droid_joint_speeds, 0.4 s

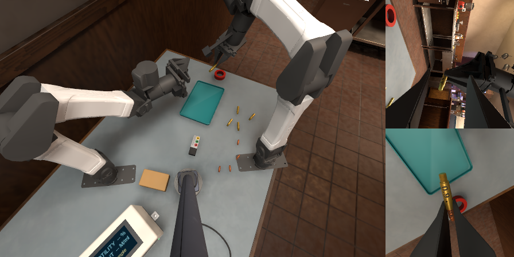R joints 16 13 72 80 85 62, 392 -146 207, 23 16 -96, 68 68 27, 9. L joints 46 -3 139 -40 78 -98, 392 -30 214, 53 -84 -10, -5 -15 99, 46. Camera -96 -6 626, 47 -5 -88, -10 -99 0

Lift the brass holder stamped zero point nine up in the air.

[-0.05, 0.00, -0.15, 0.05, -0.03, 0.66, 1.00, 0.04, 0.23, 0.04, -0.48, -0.31, -0.51, 0.39]
